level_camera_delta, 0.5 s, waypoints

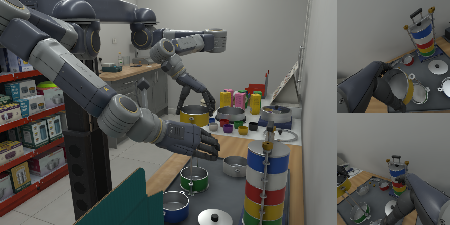R 49 288 657, 20 70 68, 98 -9 -20, 96, tips 15 -17 120, 21 112 122, 4 112 123, -12 112 118, -29 110 99. L 86 274 914, 0 100 0, -99 -1 13, 96, tips 15 12 123, 21 -102 125, 4 -101 125, -13 -98 122, -28 -94 107. Base. Camera 575, -1 29 96, 100 2 0

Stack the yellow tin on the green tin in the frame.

R500500501499500500500t500500499m500499499r500500500l500500500 L500507500496500499488t499465504i497516503m500516500r501505501l501499500 B501499500
